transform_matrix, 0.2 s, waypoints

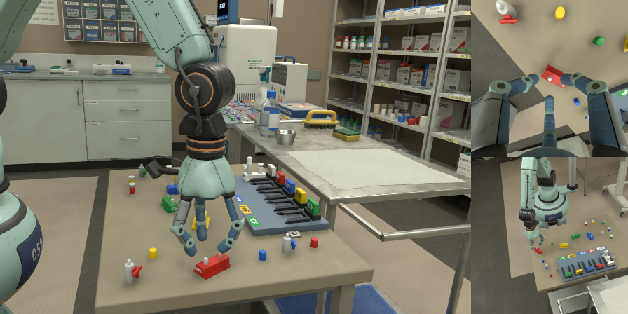R 377 -190 59, 1 0 -100, 87 49 1, 42, tips 0 -29 147, 25 14 147, -25 15 147. Base. Camera 262 -757 374, 26 92 -28, 96 -26 4
matrix: -0.491 0.871 0.011 0.377 0.871 0.491 0.004 -0.190 -0.002 0.011 -1.000 0.059; gripper: 0.042; thumb: 0.000 -0.029 0.147; index: 0.025 0.014 0.147; middle: -0.025 0.015 0.147
base: 0.000 0.000 0.000

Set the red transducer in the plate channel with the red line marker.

matrix: -0.481 0.877 0.010 0.377 0.877 0.481 -0.001 -0.190 -0.006 0.008 -1.000 0.044; gripper: 0.041
